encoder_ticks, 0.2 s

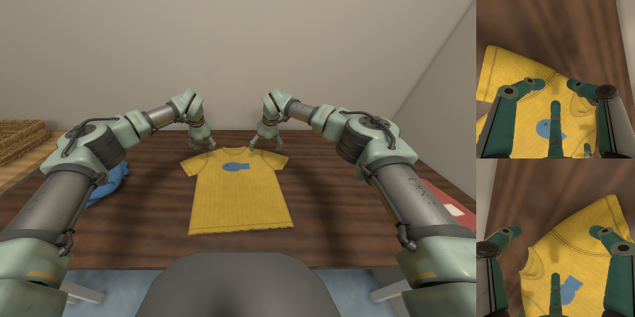R joints 94 15 -96 56 -124 86 18, 721 -121 874, 36 0 -93, -93 1 -36, 117, tips 0 -67 146, 57 33 147, -57 33 147. L joints 91 21 -88 64 -132 92 16, 707 154 877, 36 0 -93, 93 0 36, 41, tips 0 29 147, 24 -14 146, -25 -14 146. Torso joints 252. Base. Head 0 40. Camera 112 0 1297, 76 0 -65, 0 -100 0
3122,2213,960,2680,642,3032,2257,117,0,-67,146,57,33,147,-57,33,147,3086,2288,1050,2773,544,3096,2234,41,0,29,147,24,-14,146,-25,-14,146,252,0,0,2048,2048,2504

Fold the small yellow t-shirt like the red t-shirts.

3116,2206,961,2661,644,3025,2248,99,0,-61,146,47,27,147,-46,27,147,3081,2284,1051,2762,544,3089,2231,41,0,28,146,24,-14,147,-25,-14,147,252,0,0,2048,2048,2504
